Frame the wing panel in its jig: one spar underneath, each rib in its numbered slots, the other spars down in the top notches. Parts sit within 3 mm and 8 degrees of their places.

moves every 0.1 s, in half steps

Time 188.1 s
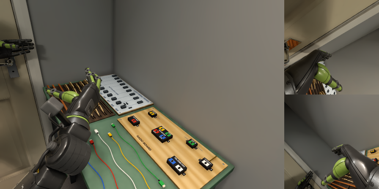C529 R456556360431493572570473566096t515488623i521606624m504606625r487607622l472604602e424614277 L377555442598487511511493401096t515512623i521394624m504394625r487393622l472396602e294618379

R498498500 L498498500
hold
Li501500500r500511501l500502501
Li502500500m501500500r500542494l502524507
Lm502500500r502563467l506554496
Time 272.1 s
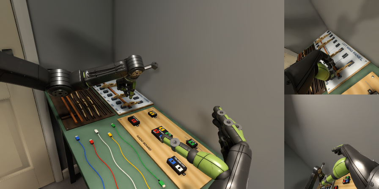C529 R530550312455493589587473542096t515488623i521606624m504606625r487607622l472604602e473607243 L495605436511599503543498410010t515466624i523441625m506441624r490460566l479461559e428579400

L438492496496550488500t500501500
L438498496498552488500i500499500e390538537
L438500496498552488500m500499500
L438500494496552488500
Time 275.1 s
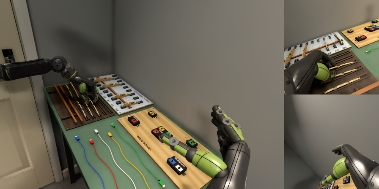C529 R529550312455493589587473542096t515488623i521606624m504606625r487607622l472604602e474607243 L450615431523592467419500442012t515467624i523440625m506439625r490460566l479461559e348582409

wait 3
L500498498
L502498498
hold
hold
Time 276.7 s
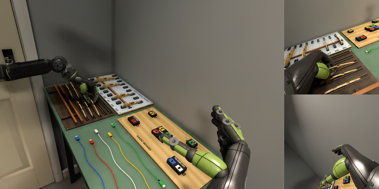C529 R529550312455493589587473542096t515488623i521606624m504606625r487607622l472604602e474607243 L451615431523592467419500442001t516460624i521444624m505444623r490460566l479461559e348582409

Lt500494498
Lt500494498
hold
hold
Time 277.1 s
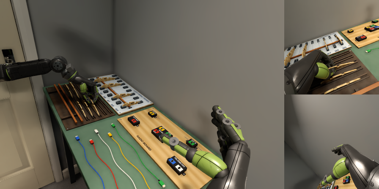C529 R529550312455493589587473542096t515488623i521606624m504606625r487607622l472604602e474607243 L451615431523592467419500442001t515460624i521444624m505444623r490460566l479461559e348582409

L500484498
L500470498500498500500
L500450506502494500500
L502436520502486500500
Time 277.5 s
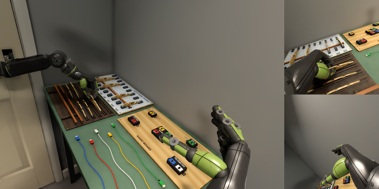C529 R529550312455493589587473542096t515488623i521606624m504606625r487607622l472604602e474607243 L451608432524592469421500439001t515460624i521444624m505445622r490460566l479461559e348580411

L504446540500468500500
L506468558502454498500
L509484568502448498500
L509494570502446500500
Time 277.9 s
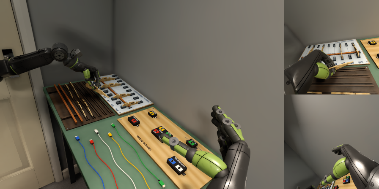C529 R529550312455493589587473542096t515488623i521606624m504606625r487607622l472604602e474607243 L453601446534592479447501415001t515460624i521444624m505445622r490460566l479461559e352580413

L509498570502444500500
L509500568502446500500
L511500568504446500500
L511498568504446500500
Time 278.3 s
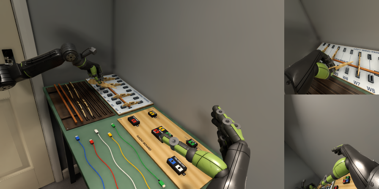C529 R529550313455493589587473542096t515488623i521606624m504606625r487607622l472604602e474607243 L456602462540592496486502401001t515460624i521444624m505445622r490460566l479461559e364585413

L511498568502446500500
L509498568502446500500
L509498568502446502500
L511500568504446502500
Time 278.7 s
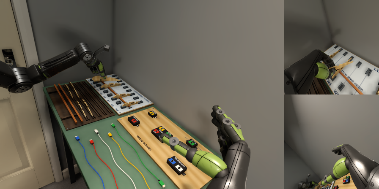C529 R530550313455493589587473542096t515488623i521606624m504606625r487607622l472604602e474607243 L458601479538592513527503404001t515460624i521444624m505445622r490460566l479461559e381586414

L512508564504448500500
L510518554502456500500
L506528538502468500500
L504534522502482500500e528494498
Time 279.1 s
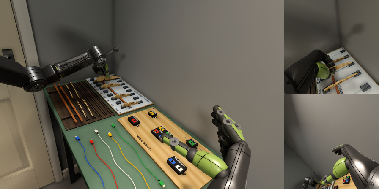C529 R530550312455493589587473542096t515488623i521606624m504606625r487607622l472604602e473607243 L460607490532591525554504416001t515460624i521444624m505445622r490460566l479461559e396584415

L500526508502492500500
L498512502
L498504498
hold
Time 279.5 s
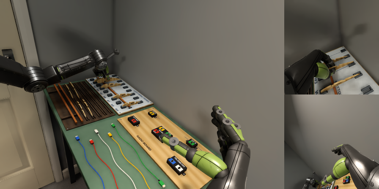C529 R529550312455493589587473542096t515488623i521606624m504606625r487607622l472604602e473607243 L460610491532591526556504417001t515460624i521444624m505445622r490460566l479461559e397584414

hold
L498498500
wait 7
L500500496
L502502496502500500500
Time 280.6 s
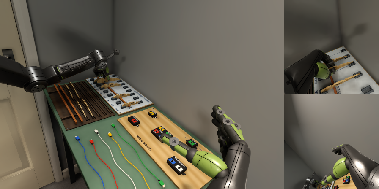C529 R530550312455493589587473542096t515488623i521606624m504606625r487607622l472604602e473607243 L460610491532591526556505417001t515460624i521444624m505445622r490460566l479461559e397584414

L502502496
L500502498502500502500
L498500498500500502500
L498500498498500504500
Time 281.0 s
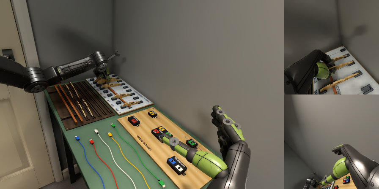C529 R530550312455493589587473542096t515488623i521606624m504606625r487607622l472604602e473607243 L461611491531591527556506417001t515460624i521444624m505445622r490460566l479461559e397584414

L498500500
L500502502498500502500
L500502502
L500502500500502498500
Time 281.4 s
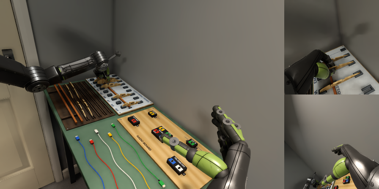C529 R530550312455493589587473542096t515488623i521606624m504606625r487607622l472604602e473607243 L461611491529592526556506417001t515460624i521444624m505445622r490460566l479461559e399584414

L498502498502504498500
L496502500502502498500
L496502500502502498500
L496502498502500496500
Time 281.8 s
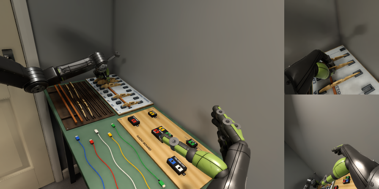C529 R530550312455493589587473542096t515488623i521606624m504606625r487607622l472604602e473607243 L461612491531592526554506416001t515460624i521444624m505445622r490460566l479461559e397585414

L496504496502498496500
L498504496504498496500
L500504498
L500504498502500498500
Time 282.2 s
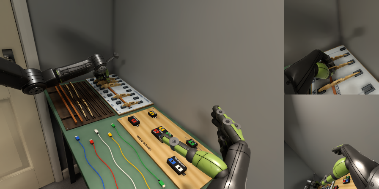C529 R530550312455493589587473542096t515488623i521606624m504606625r487607622l472604602e473607243 L461614491533590528555506417001t515460624i521444624m505445622r490460566l479461559e396586413

L498502498
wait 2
Lt500497499i500501499m500501499
Lt499500500i500501500m500501500
Lt500502500i500498500m500498500
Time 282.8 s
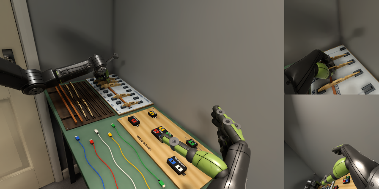C529 R530550312455493589587473542096t515488623i521606624m504606625r487607622l472604602e473607243 L461614491533590529555506417001t515460624i521443624m505444623r490460566l479461559e396586413

L498494500
L498484500
L496472498t500503500
L488460494500510500500t500504501i501500501m501499502
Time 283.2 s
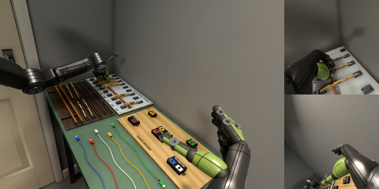C529 R530550312455493589587473542096t515488623i521606624m504606625r487607622l472604602e473607243 L460610491533590528554506416006t515463624i521442624m505442623r490460566l479461559e395586413

L478454490500522502500t500504500i502499501m501498502
L462466482498534504500t500503500i502498501m501498502
L452478478498544506500t500502500e406494511
L446490476500550506500m501499501e392488509
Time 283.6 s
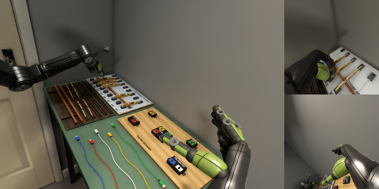C529 R529550312455493589587473542096t515488623i521606624m504606625r487607622l472604602e473607243 L452604486536591518528508404011t515467624i523440625m506440625r490460566l479461559e380585415

L446496474498552506500
L446498474498552506500i501500500
L448496474498552506500
L448496474498552506500
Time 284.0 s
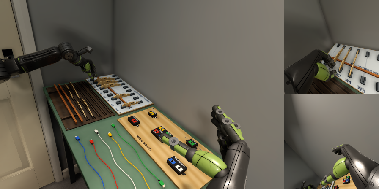C529 R529550313455493589587473542096t515488623i521606624m504606625r487607622l472604602e474607243 L440604480535593502488507401012t515467624i524440625m507440625r490460566l479461559e358580416

L446496474498552506500
L448496472498550506500
L448496472498550506500
L448496474498552506500
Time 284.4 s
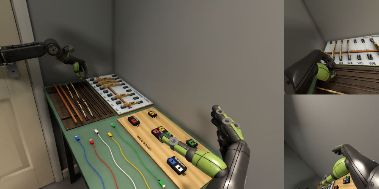C529 R529550313455493589587473542096t515488623i521606624m504606625r487607622l472604602e474607243 L428604474529595489451505413012t515467624i524440625m507440625r490460566l479461559e341567415

L450498474498552506500
L456500474500548506500
L460504474500542504500
L468512480498534504500
